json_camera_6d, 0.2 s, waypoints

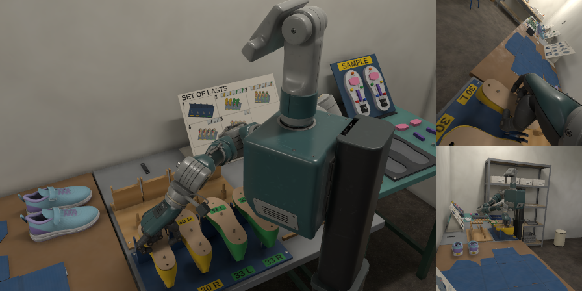R -149 269 1027, 0 84 54, -89 25 -38, 27, tips 16 19 107, 16 76 108, 6 45 63, -10 43 56, -22 42 51. Base. Camera 880, -3 -84 -53
{"arm": {"position": [-0.149, 0.269, 1.027], "rotation": [0.456, 0.479, -0.750, -0.890, 0.247, -0.383], "gripper": 0.027, "thumb": [0.016, 0.019, 0.107], "index": [0.016, 0.076, 0.108], "middle": [0.006, 0.045, 0.063], "ring": [-0.010, 0.043, 0.056], "little": [-0.022, 0.042, 0.051]}, "base": [0.000, 0.000, 0.000]}

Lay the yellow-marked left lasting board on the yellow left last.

{"arm": {"position": [-0.148, 0.272, 1.029], "rotation": [0.453, 0.480, -0.751, -0.891, 0.249, -0.379], "gripper": 0.012, "thumb": [0.016, 0.026, 0.105], "index": [0.017, 0.068, 0.105], "middle": [0.006, 0.045, 0.063], "ring": [-0.010, 0.043, 0.055], "little": [-0.022, 0.042, 0.051]}, "base": [0.000, 0.000, 0.000]}
